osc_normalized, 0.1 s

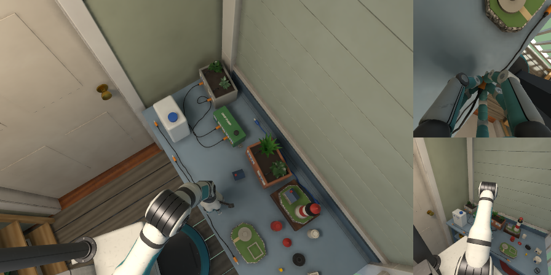R 441 206 81, 7 -23 -97, -100 4 -8, 11, tips 0 -12 146, 17 -5 145, 8 10 146, -8 14 146, -13 -5 146. Base. Camera 418 92 1474, 7 32 -95, 95 -32 -4

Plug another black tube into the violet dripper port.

[0.084, -0.026, 0.104, -0.062, -0.015, 0.039, 1.00, 0.000, 0.007, -0.007, 0.000, 0.000, 0.000, -0.006, -0.006, -0.006, 0.005, -0.013, -0.006, 0.006, 0.006, -0.006, 0.000, 0.000, 0.000]
